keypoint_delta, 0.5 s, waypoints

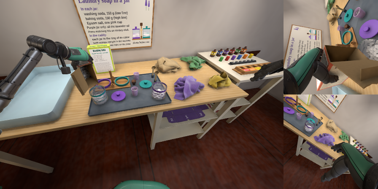R 410 205 232, -1 100 0, -20 0 98, 96, tips 15 -12 123, 21 106 124, 4 106 125, -13 107 122, -28 104 102. L -331 280 519, -37 81 47, -76 3 -65, 55, tips 15 -5 124, 21 -75 126, 5 -75 126, -12 -75 122, -28 -88 110. Base. Head 3 37. Camera 497, 0 70 72, 100 1 0

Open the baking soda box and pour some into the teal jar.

R500500499501500500501500500t500499500i500500500r500500500 L525502473489469535467471515t497469496i500517497m500509497r500504499l500499499 B500500500
